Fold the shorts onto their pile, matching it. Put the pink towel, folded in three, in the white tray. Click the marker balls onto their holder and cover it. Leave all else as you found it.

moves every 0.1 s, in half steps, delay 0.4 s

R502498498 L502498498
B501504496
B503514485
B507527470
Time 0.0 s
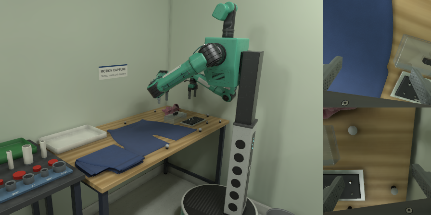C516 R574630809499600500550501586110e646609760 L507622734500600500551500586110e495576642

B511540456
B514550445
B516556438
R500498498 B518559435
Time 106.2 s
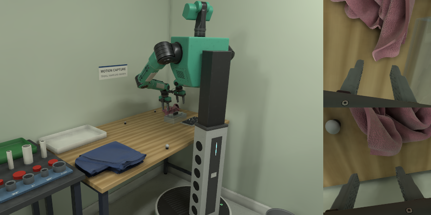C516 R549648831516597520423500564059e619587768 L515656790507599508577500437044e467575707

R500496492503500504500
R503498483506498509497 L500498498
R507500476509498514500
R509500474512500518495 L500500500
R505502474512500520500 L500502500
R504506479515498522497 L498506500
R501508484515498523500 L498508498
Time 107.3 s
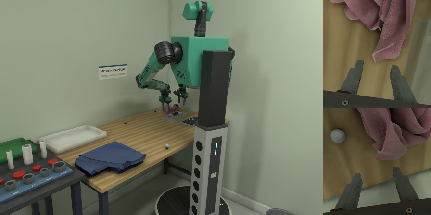C516 R551649825499595531424479562050e634591762 L515657791507599508577500436044e468575707

R493512495515500523500 L500512498
R494512499512500520500 L500512498
R494514501509498516500 L500514498
R491518508508498511500 L500518500
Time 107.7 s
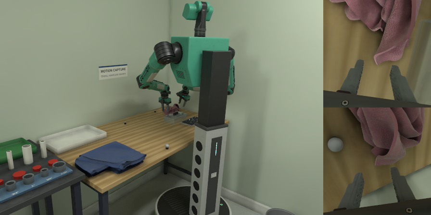C516 R550651823482590541429460557044e643594755 L514659791506599508577500437044e470576707

R488526513503500505497 L500520500
R483526518 L500520498
R482524520 L502518498e518500507
R487518517 L502514498
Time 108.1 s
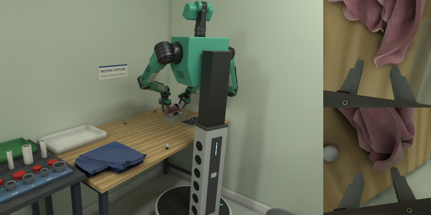C516 R549654823469582548435445553044e647596750 L514663791506599509577501436044e472577707

R490512510 L500508498
hold
hold
R500498498
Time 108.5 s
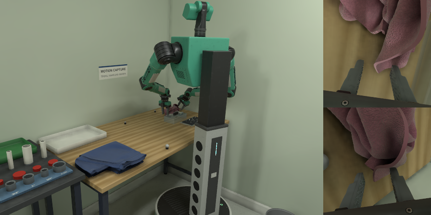C516 R546660827467581549437443552041e642597750 L515668792506599508577501436044e475578708

hold
hold
L500498498
hold
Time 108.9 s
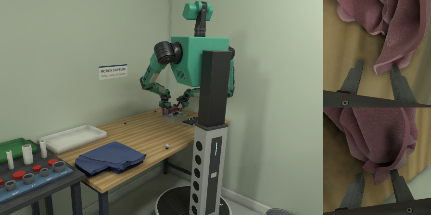C516 R545662829467581549437443552041e640598751 L515669792506599509577501436044e476578708

hold
hold
R500498500502500500492
R503498504502500500481
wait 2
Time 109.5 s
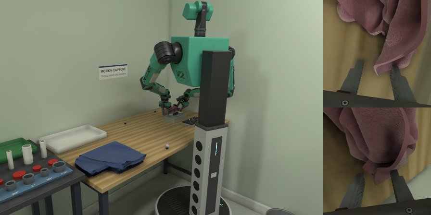C516 R545662829467581549437443552041e640598751 L515669792506599509577501437044e476578708

hold
hold
hold
hold
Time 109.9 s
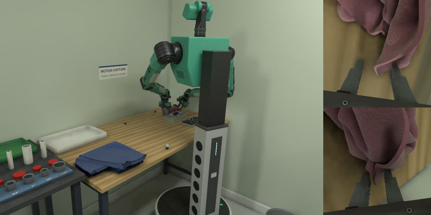C516 R545662830467580550437442552022e640598751 L515669792506599509577501437044e476578708

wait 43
R500498498500500500490
hold
R497498496500500500497
hold
R500496498500500500495
hold
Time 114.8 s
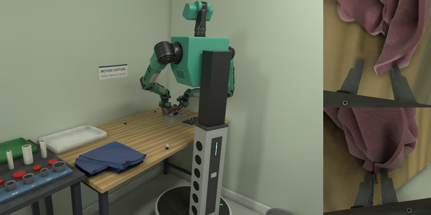C516 R545662830467580550437442552012e640598751 L515669792506599509577501437044e476578708

hold
hold
hold
R499498496500500500490
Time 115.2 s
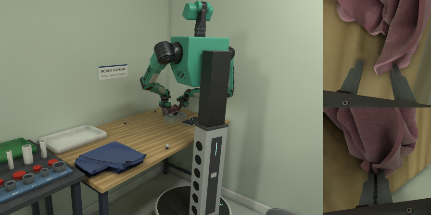C516 R545662830467581549437442552003e640598751 L515669792506599509577501437044e476578708

hold
L500500498
R500498498 L502504500
L502506500
L502504498
L500502498
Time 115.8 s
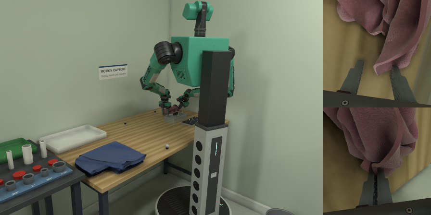C516 R545662829467581549437442552002e640598751 L515669792506599509577501437044e476578708

L500502498
L499502496500500500493
L501500496
L501500496500500500491
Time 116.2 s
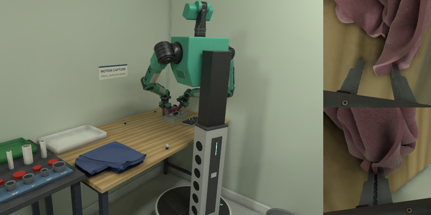C516 R545662830467581549437442552002e640598751 L515670792506599509577501437044e478578708

L501500496
L501500494500500500493
hold
L501500496500500500492
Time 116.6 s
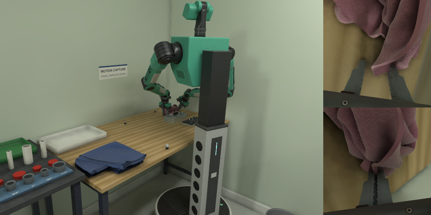C516 R545662830467581549437442552002e640598751 L515671792506599508577500436029e478578708

L501502496
L501502496500500500495
hold
L501502494500500500495
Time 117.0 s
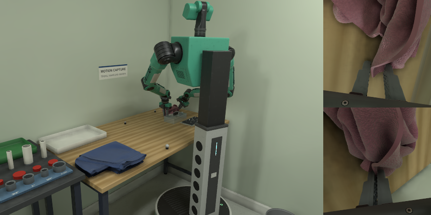C516 R545662830467581549437442552002e640598751 L516671792506599508577500436014e478579708

hold
L501502494
hold
hold
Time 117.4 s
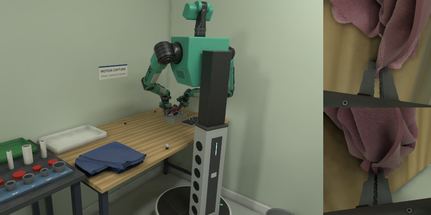C516 R545662829467581549437442552002e640598751 L516671792507599508577500436003e479579708

hold
R500488498 L499490496500500502500
R498478498 L497476496501500504500
R498466498 L496458499503500505500
R495458497500500498500 L494446501504500507500
R495452497 L492438502502500510500
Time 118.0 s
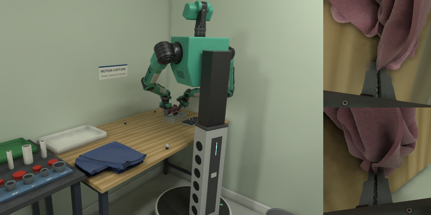C516 R545662830467581549437442552002e640598751 L516671792506599508577500436003e478579708

R493450497 L492436502502500510500
R493450497 L490434500504500509500
R491448498498500500500 L487436497506500511500e469470508
R489448498 L483436495509500513500
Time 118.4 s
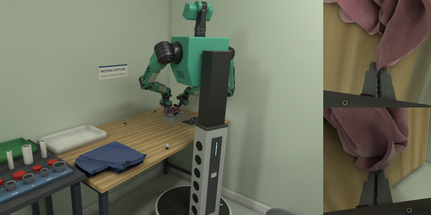C516 R545656830467581549437443552002e641596752 L515664792502599510577505437003e473576708

R487448498498500498500 L478438490507498513500
R485448499498498498500 L475438487507498513500
R485448499498498498500e485492515 L474438485509500514500
R487448498498500498500 L474438483509500514500
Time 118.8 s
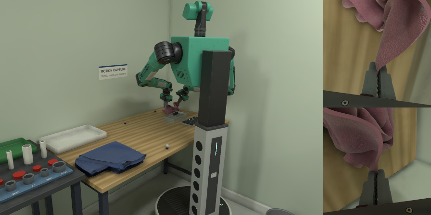C516 R543646830468581549436443552002e642594755 L513650792495599513577512437003e467571709

R487446495496500501500 L474438481507500513500
R487446495 L476438480507500513500
R489446494498498498500 L478438480509500513500e471466498
R489444494498498498500 L480440480508498511500
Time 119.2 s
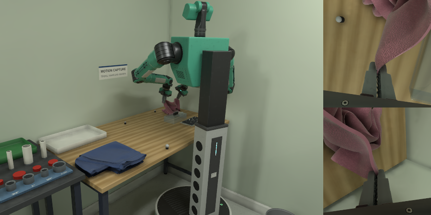C516 R541635830468582547435445552002e641591759 L508637790485597519575524438003e459565708

R488442492496498501500 L482438479506500509500
R488440490 L482440479506500509500
R490438490498498500500 L482438479506500509500
R489438488496498501500 L479440478506500509500
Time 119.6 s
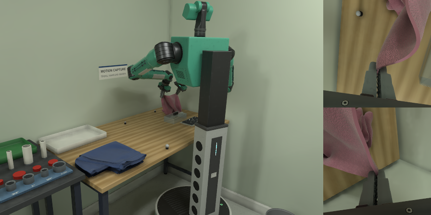C516 R538624829468583545435446553002e639589762 L503624787476594525572534440003e451558707

R487440488 L479440478508500509500
R487444488498498500500 L482446479506500507500
R489450488498498500500 L484452483506500507500e483472497
R494460491 L487464486e487476498
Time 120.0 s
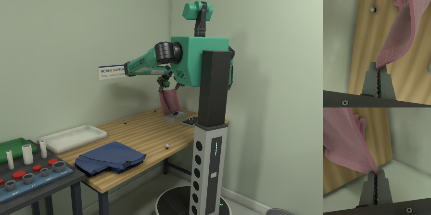C516 R536612828467584543435446553002e638586766 L499611783470591529570542442003e445552706

R496474493498500500500 L492474489503500504500
R497484495 L496486493
hold
hold
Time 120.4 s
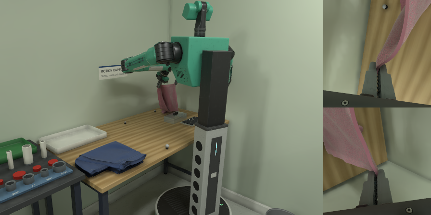C516 R534600826465584541434447554002e636583769 L495600779465588533568548444003e441546704

hold
hold
L499498496
hold
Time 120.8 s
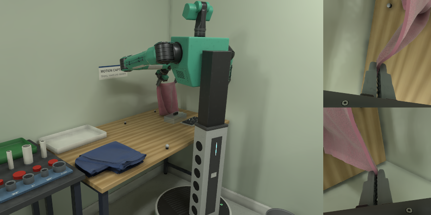C516 R533596826465585540434447554002e635582771 L494597778464587534567550445003e439544703

hold
hold
hold
hold
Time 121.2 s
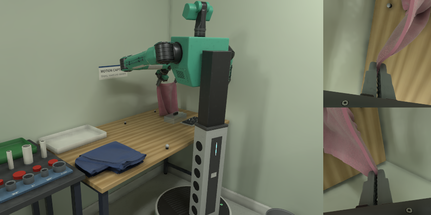C516 R533597826465585541435447554002e635582770 L494597778464587534567550445003e439544703

hold
hold
hold
hold
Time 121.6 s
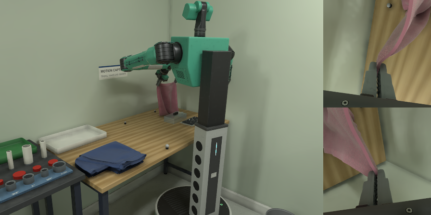C516 R533597826465585541435447554002e635582770 L494597778464587534567550445003e439544703

hold
hold
hold
hold
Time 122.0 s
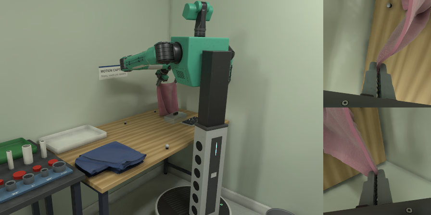C516 R533597826465585541435447554002e635582770 L494597778464587534567550445003e439544703

R496488493 L496488493502500502500
R491476487500498502500 L491476486503498504500
R486462480501498504500 L484462481503498505500
R483454477501498506500 L481454475503500505500
R481448475500498508500 L478448472503500505500
R478444474500496508500e477498509 L478444470504498507500
R478444472501496506500 L478442470504498509500
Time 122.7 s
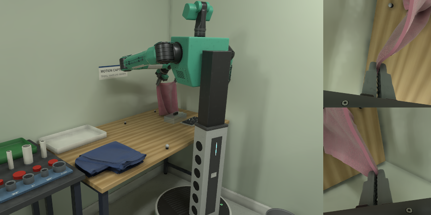C516 R533594825464584540434447554002e634581771 L494595777463586535567551446003e438543703

R480444471501498506500 L478442470504498507500
R478442472500498508500 L476442470504498507500e479454486
R478444472500496508500 L478444470504498507500e480424490
R480444471502496508500 L478442470506500507500e479406486
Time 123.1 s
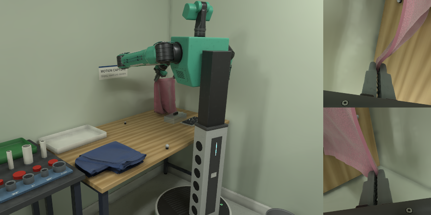C516 R529584820459582540436443552002e632580773 L489584772459583537565555447003e434538700

R480444473503498505500e486496509 L480442469503500505500e480426480
R480442471503498505500e466484513 L479442468503500504500e481440475
R478444472503500504500 L479444468505500503500e482432471
R478444472503500505500 L478444470505500505500e481438469
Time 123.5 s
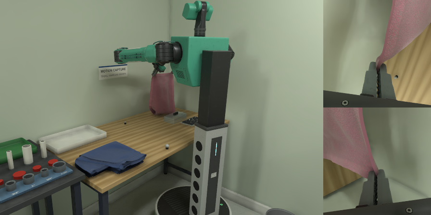C516 R524572814454580539438440551002e627578775 L484572766454580539562560450003e429527697

R480442469503498505500 L480442469505500505500e483452469
R482444471501498506500 L480444469505500503500e485446464
R480444469501498506500 L481444469505502503500e486440460
R480442469503500505500 L481442467505502503500
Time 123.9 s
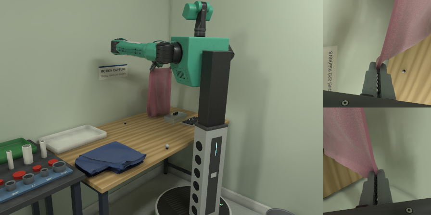C516 R520561809451577540440436549002e621576778 L480561760451577542560564451003e425512692

R481444469503500505500 L481444467505500503500
R482448473503500505500 L482450471503500504500
R485456477503498505500e480470514 L485458475503500505500
R491466484e495468515 L488466482
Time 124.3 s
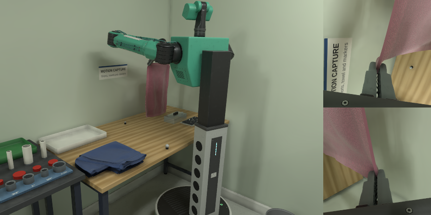C516 R516549803447574540442433547002e613572781 L475549754450574545557567453003e422499684

R496476489e501472514 L493476487502500502500
R498488492500500502500e502486508 L498486492
hold
hold
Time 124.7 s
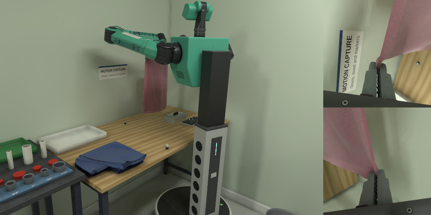C516 R511538797444572542444430545002e606566784 L471538748448571547555570455003e419494677

hold
hold
hold
R504496497 L504498497
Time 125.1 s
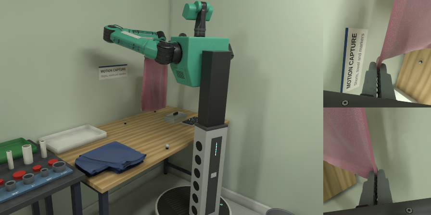C516 R511536796443571542445430545002e607563786 L470535747448571548555571455003e418493674

hold
L504498497
hold
hold
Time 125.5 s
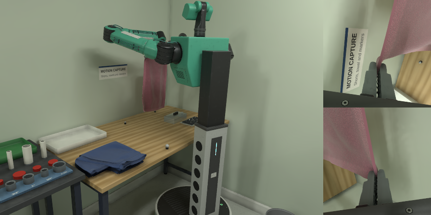C516 R511535796443571542445430545002e607563785 L470535747448571547555571455003e418493674

hold
hold
hold
hold
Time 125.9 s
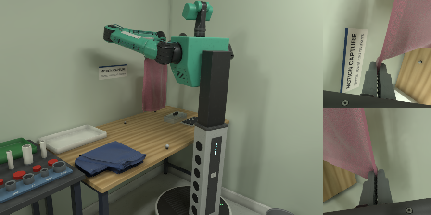C516 R511535796443571542445430545002e607563786 L470535747448571547555571455003e418492675

hold
hold
hold
hold
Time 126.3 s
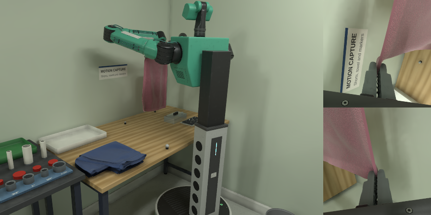C516 R511535796443571542445430545002e607563786 L470535747448571547555571455003e418492675

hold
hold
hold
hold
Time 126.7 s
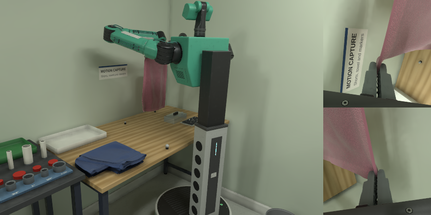C516 R511535796443571542445430545002e607563786 L470535747448571547555571455003e418492675

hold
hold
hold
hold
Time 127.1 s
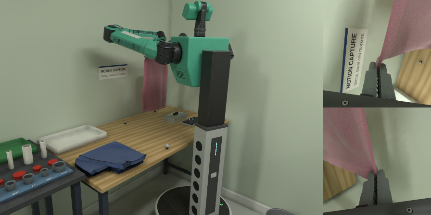C516 R511535796443571542445430545002e607563786 L470535747448571547555571455003e418492675

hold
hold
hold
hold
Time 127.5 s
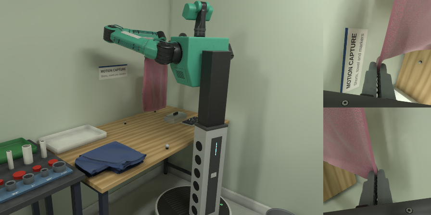C516 R511535796443571542445430545002e607563786 L470535747448571547555571455003e418492675

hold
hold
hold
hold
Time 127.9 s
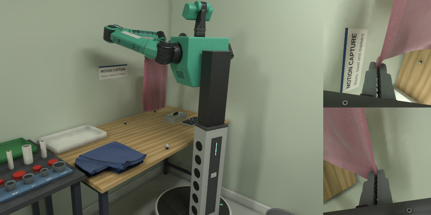C516 R511535796443571542445430545002e607563786 L470535747448571547555571455003e418492675

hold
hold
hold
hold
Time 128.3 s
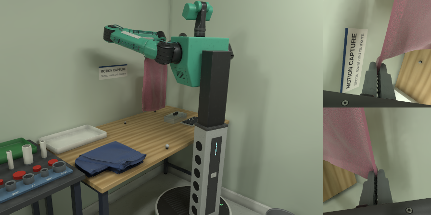C516 R511535796443571542445430545002e607563786 L470535747448571547555571455003e418492675

B495500505
B484499516
B470497530
B457495543
B447494553
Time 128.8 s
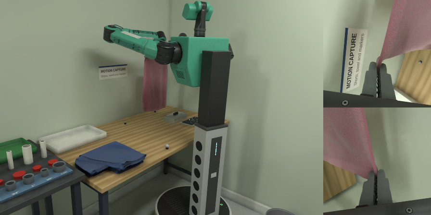C516 R511535796443571542445430545002e607563786 L470535747448571547555571455003e418492675

B441493559
B440493561
B442493559
B449494552
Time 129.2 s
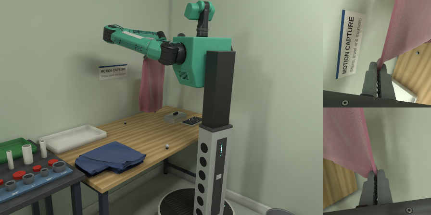C516 R505536783440571537442430541002e602563779 L469536730444571543559570460003e424492653

B458496543
B471498530
B485499515
L497502505
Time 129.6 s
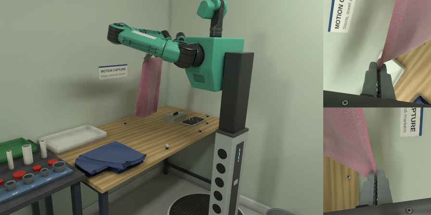C516 R500535748435571527436429529002e595563763 L473535690437571533564571471003e441492608

hold
hold
hold
hold
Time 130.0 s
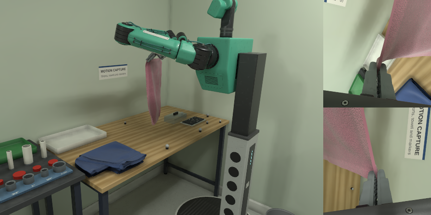C516 R499535731432571520433429523002e592563755 L478535670434570527567571477003e453493586

hold
hold
hold
hold
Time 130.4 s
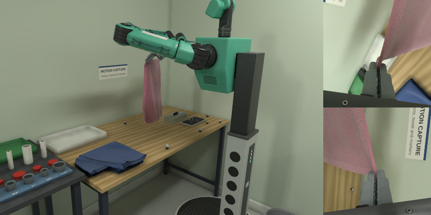C516 R498536733432571520433430524002e592563755 L476536672435571526567571477003e453493586

hold
hold
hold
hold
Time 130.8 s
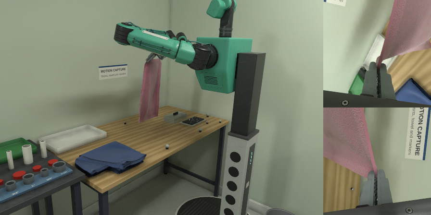C516 R498535732432571520433429524002e592563755 L477535671434571527567571477003e453493586

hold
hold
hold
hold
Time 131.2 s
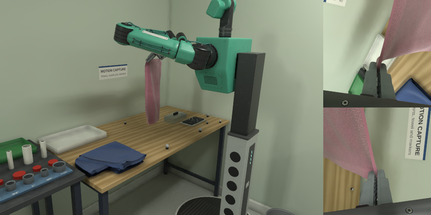C516 R499535732432571520433429524002e592563755 L477535671434571527567571477003e453493586

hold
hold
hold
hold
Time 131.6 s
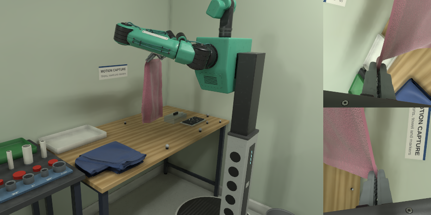C516 R498535732432571520433430524002e592563755 L477536672434571527567571477003e453493586

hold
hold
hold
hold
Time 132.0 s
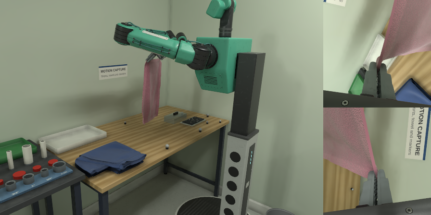C516 R498535732432571520433429524002e592563755 L477535672434571527567571477003e453493586

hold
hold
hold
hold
